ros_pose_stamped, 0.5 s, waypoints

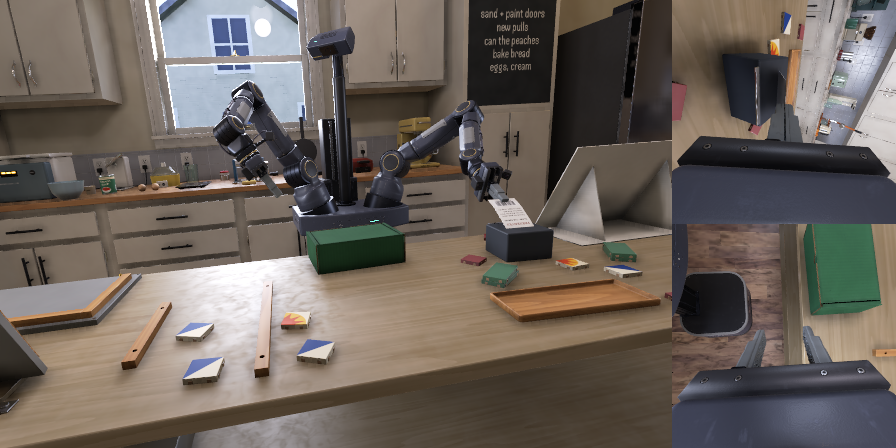R 424 -324 1001, 12 53 -84, 99 -1 14, 50. L 645 282 953, 90 -13 -42, 42 -6 91, 0. Base. Camera 1510 -388 1142, -95 21 -22, 23 97 -6
right_pose: {position: {x: 0.4240, y: -0.3244, z: 1.0014}, orientation: {x: -0.668, y: -0.689, z: -0.240, w: 0.146}}
right_gripper: {position: 0.0499}
left_pose: {position: {x: 0.6447, y: 0.2822, z: 0.9527}, orientation: {x: 0.637, y: 0.552, z: 0.352, w: 0.408}}
left_gripper: {position: 0.0000}
base: {forward: 0.0000, left: 0.0000, turn_left: 0.000}

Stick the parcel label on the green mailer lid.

right_pose: {position: {x: 0.4243, y: -0.3244, z: 1.0013}, orientation: {x: -0.668, y: -0.689, z: -0.240, w: 0.146}}
left_pose: {position: {x: 0.6394, y: 0.2824, z: 1.0092}, orientation: {x: 0.637, y: 0.552, z: 0.352, w: 0.408}}
base: {forward: 0.0001, left: -0.0001, turn_left: 0.000}
